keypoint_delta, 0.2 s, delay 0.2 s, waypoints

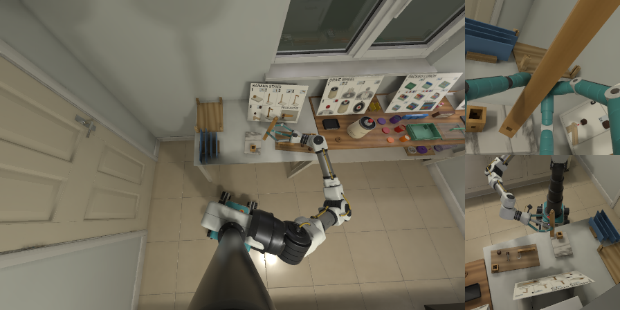R 237 891 519, -86 27 44, 47 4 88, 16, tips 0 -21 199, 4 10 196, -5 10 196. Base. Camera 1138, -1 93 36, 100 1 0

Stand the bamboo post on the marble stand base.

R431516509492509433464507411t500525492i488486493m513486493 B500500500
